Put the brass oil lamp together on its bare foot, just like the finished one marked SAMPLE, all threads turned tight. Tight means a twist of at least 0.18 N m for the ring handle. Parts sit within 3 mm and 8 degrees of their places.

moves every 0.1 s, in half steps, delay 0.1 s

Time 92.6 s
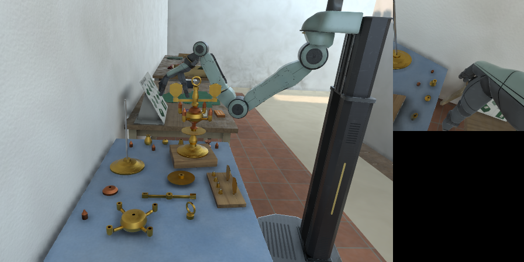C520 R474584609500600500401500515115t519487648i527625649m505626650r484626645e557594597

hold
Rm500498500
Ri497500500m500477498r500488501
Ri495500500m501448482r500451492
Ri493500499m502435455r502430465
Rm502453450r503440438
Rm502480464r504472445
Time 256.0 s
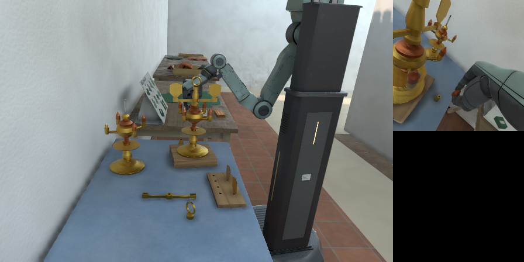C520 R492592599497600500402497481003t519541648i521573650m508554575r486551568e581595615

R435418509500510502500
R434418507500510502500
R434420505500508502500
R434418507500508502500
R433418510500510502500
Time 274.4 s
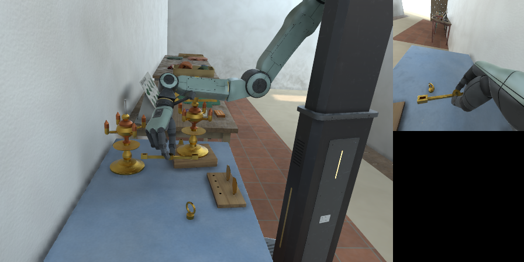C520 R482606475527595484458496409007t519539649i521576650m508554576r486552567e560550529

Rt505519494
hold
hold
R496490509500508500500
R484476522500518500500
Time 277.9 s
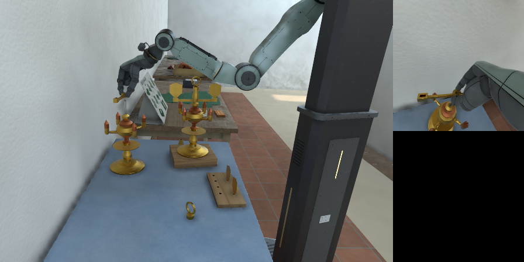C520 R431567530480595477419497558007t521539649i521576650m508554576r486552567e551545534

R502506500498494502500
R504512501499492504500
R502514502
R502514500
R500522500
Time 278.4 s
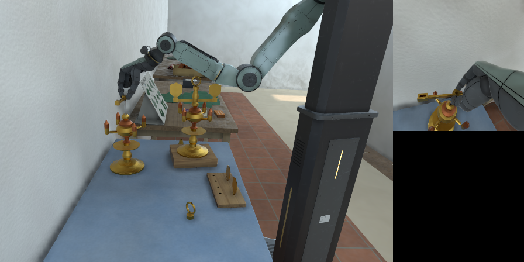C520 R432570530479595475417496555007t521539649i521576650m508554576r486552567e553547535

R500534500
R500546500
R502552500
R502544500
R500530500
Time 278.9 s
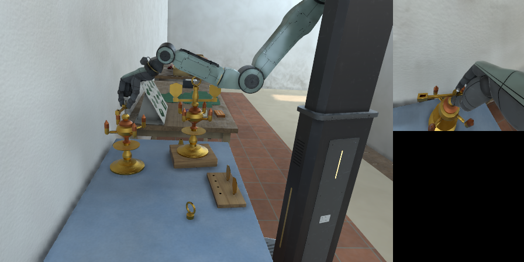C520 R432581530479595475417496555007t521539649i521576650m508554576r486552567e556549535

R500516500
hold
hold
Rt502518494
R500500500t501509498i501491498
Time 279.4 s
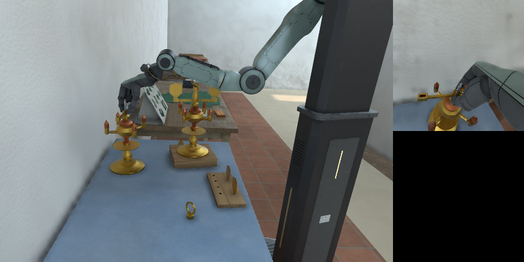C520 R432585530479595475417496555007t521539649i521576650m508554576r486552567e556549535

R500502500t501500500i500501500
Rt500499500
hold
Rt500499500i500500499
Rt500499500i500501500
Rt500494500i499505500m500500501r500499501
R503498504t500490499i499508500m500499506r500498505
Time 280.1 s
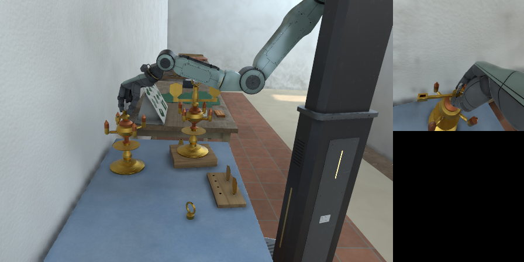C520 R432585530479595475417496555011t520536649i521579650m508554576r486552567e556549535

R509486516t500489499i499510499m500500507r500497508
R517472533502498502500t499490500i499509500m500500507r500497508
R531464555505498503500t499494500i499504500m500500507r500499506
R547462572507500503500i500501500m500499506r500500504
R559470582506498501500m500499505r500500503
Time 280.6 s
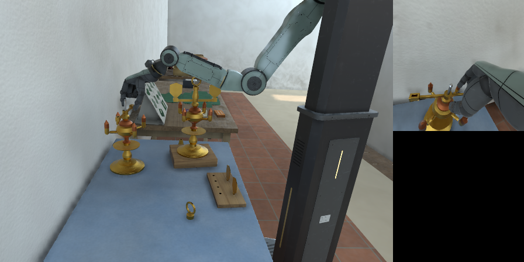C520 R437579539477595478416493554030t520523649i519590650m508553586r486548577e562552539

R562478585506496499500m500500502
R564486585506496499500
R566492585506494499500
R572500583502492500500
R575508581498490500500m500500501
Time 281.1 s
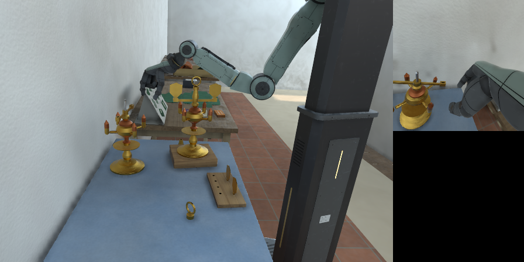C520 R455574563477596482414489550030t519522649i520590650m508553589r486548580e575558546

R569528578496486501500
R554548577494482499500
R539568570491482496500
R530584559493484495500
R530594547495486497500
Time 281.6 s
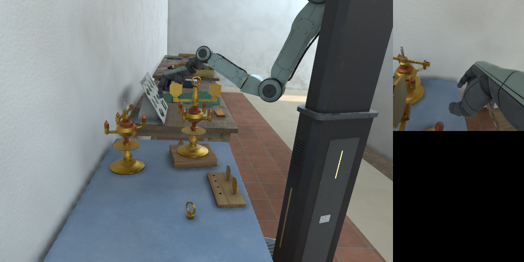C520 R470586583482595473408493537030t519522649i520590650m508553590r486548580e584560553

R534598536498488498500
R535596534500488498500
R534596536500488498500
R532596536498488498500
R531596534498488498500
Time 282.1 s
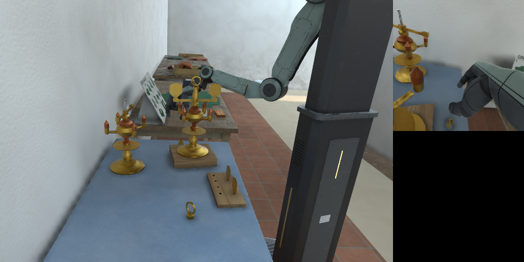C520 R479613593487594469403495525030t519522649i520590650m508553590r486548580e585560557

R529586531500490498500
R526572525502492498500
R520554516502494500500
R515538511500496500500
R507520507
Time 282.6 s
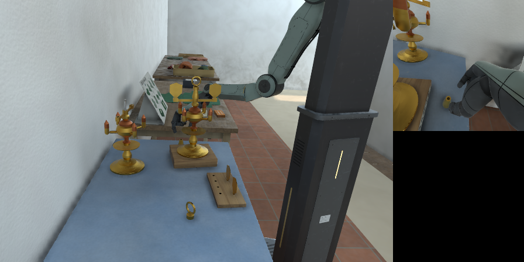C520 R486633600491594467401497517030t519522649i520590650m508553590r486548580e582557564

R502506502
R500500500502500500500
hold
R500500498t500502500i500499500
R498510492t500505500i500496500
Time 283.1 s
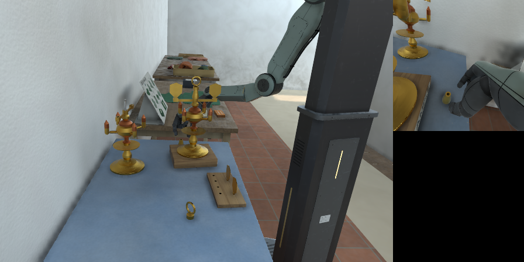C520 R487635601492594467401497516030t519522649i520590650m508553590r486548580e582557564

R497520484
R498530478t500504500i500496500
R498536478t500504500i500496500
R499532484i500496500
R498524490t500504500i500496500
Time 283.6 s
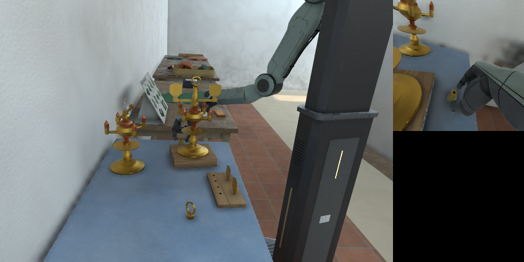C520 R486642596492594467401497516021t520528649i520584650m508553590r486548580e581557563

R499518494t500504500i500496500
R500512498t500504500i500496500
Rt500504500i501496500
R500500500t500504500i501496500
Rt500499500i501496500
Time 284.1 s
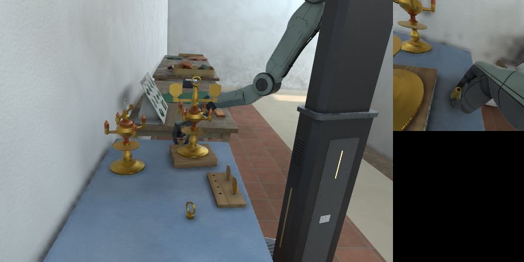C520 R486646595492594467401497516013t520533649i521579650m508553590r486548580e580557564

Rt500503499i500497499m500500499
Rt501512497i501489497m500500497r500500497
Rt501521494i502483494m500499496r500500496
Rt501515496i502487496m500500496
Rt501508498i501493498m500500496r500500497
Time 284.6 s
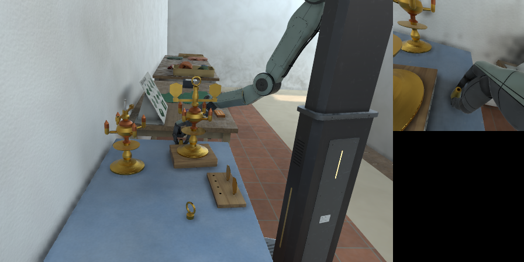C520 R486646595492594467401497516010t519535648i521576649m508552586r486548576e580557564

Rm500500496r500500497
Rm500500496r500500497
R500496500m500500496r500501497
R498482500m500500496r500501497
R496462503498502498500
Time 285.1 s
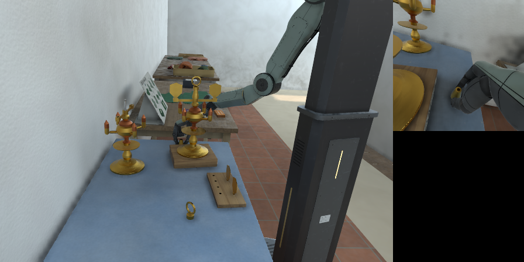C520 R486644595492594467401497516011t520535648i521577650m508553580r486549571e581557563

R487436509495508497500m500500497r500501497
R479414508491516496500t501510498i501491498m500501497
R479404498491520496500t502512497i502489497r500501498
R481404486493524495500t502515496i502486496m500501499r500502499
R483404475495526497500t502517495i503483495
